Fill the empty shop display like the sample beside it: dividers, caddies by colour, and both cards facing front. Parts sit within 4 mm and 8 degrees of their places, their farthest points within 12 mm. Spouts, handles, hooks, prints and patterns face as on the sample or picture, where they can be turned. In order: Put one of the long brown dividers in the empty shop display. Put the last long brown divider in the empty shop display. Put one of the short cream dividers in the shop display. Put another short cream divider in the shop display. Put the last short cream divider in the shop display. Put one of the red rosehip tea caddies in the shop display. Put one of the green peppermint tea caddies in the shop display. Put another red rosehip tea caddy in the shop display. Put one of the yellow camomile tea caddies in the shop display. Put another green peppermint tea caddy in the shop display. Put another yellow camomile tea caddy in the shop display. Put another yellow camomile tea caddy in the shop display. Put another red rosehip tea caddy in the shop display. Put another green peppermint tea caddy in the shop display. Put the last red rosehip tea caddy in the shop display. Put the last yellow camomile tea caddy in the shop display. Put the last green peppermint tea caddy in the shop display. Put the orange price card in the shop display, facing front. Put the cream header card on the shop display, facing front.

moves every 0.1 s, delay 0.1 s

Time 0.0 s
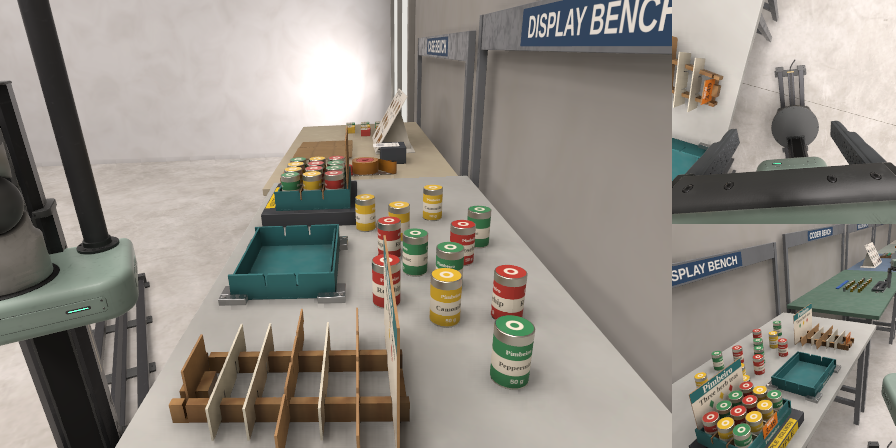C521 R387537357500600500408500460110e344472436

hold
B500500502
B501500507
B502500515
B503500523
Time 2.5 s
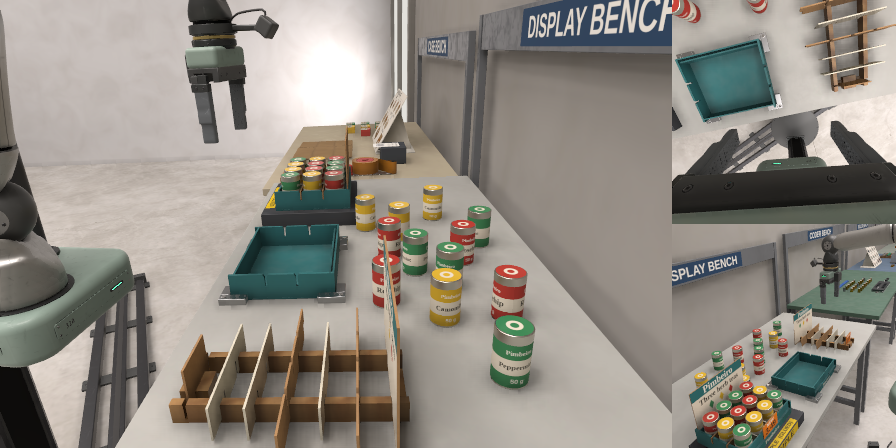C521 R454537433500600500486500401110e364472438

B505492564
B503492560
B503492555
B503493548
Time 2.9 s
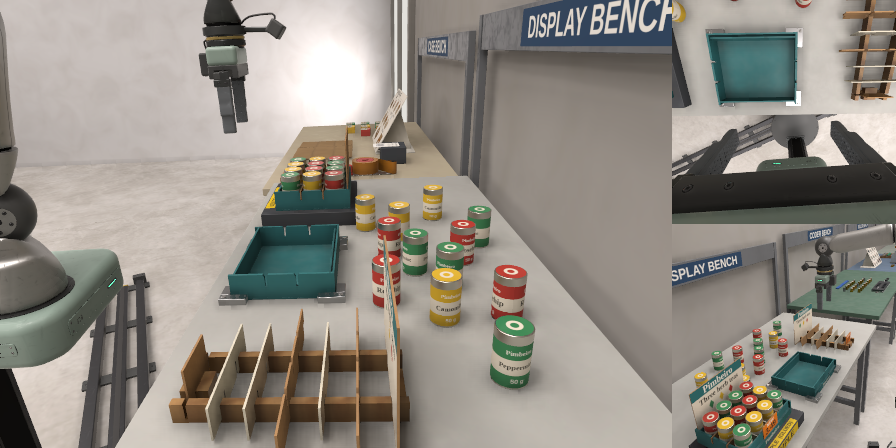C521 R453537452500600500505500400110e364472439

B503495542
B501496536
B500496529
B501497521
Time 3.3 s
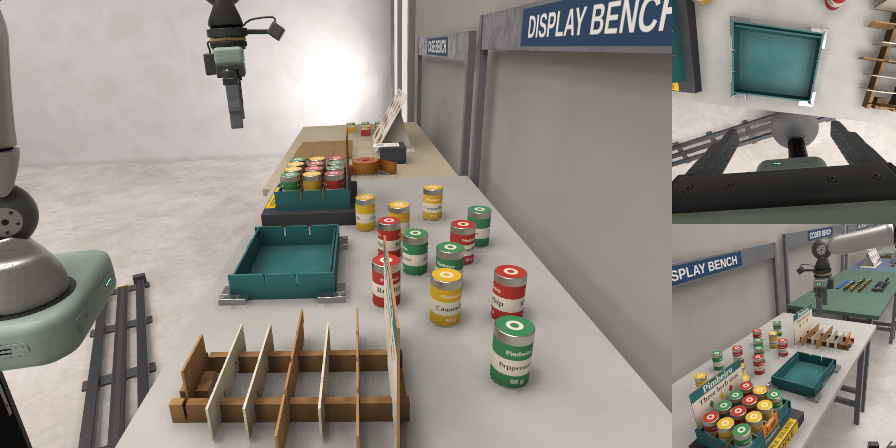C521 R451537464500600500517500402110e365472439

B501498514
B500499507
hold
hold
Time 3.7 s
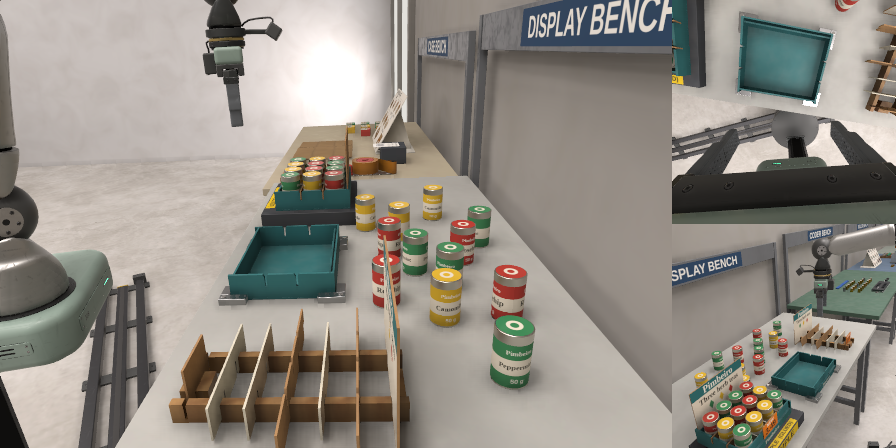C521 R450537467500600500521500402110e364472440

hold
hold
R501502495500498500460
R503506488500496500460
R505511477500492500460
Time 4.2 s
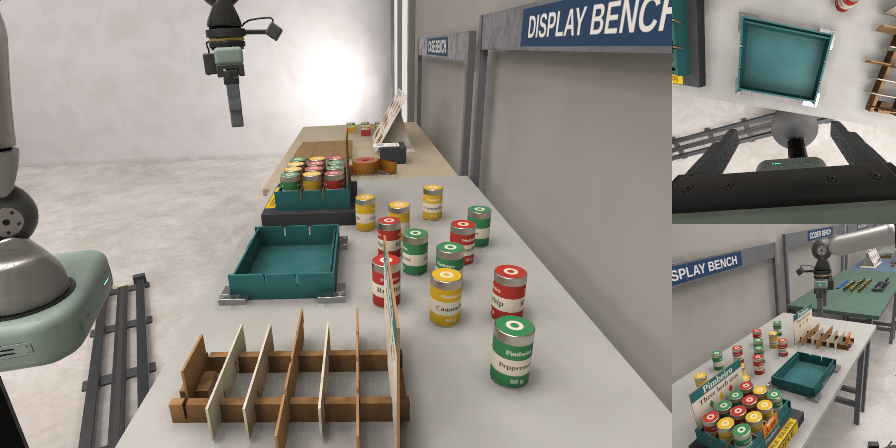C521 R451537466500600500522500403105e364472440

R508515468500488500460
R509520460500486500460
R511523454500484500487
R511524452500483500500
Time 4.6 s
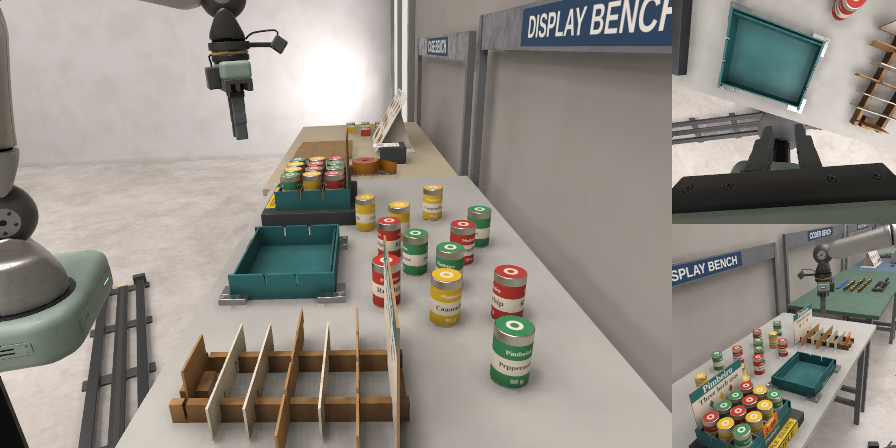C521 R454544453500600500538500407025e366472438

R511523452500483500500
R511523453500483500500
R511524452499483499500
R511524452499482499500
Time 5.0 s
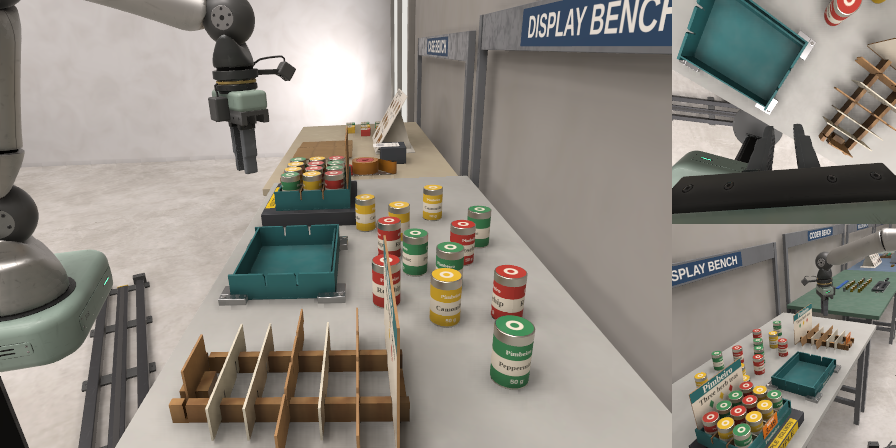C521 R460554432499600501560501420022e373474439

R511524452500482500500
R512524453500483500500
R511524453500483500500
R511523452500482499500e530513491
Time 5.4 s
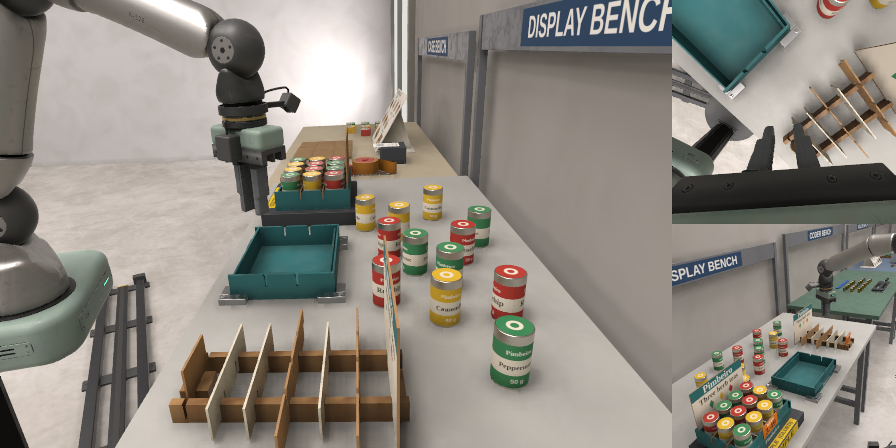C521 R466565411499600500579501439022e384477437

R511524452499483499500
R511524453499483500500
R511524453500483500500
R511524452500483500500
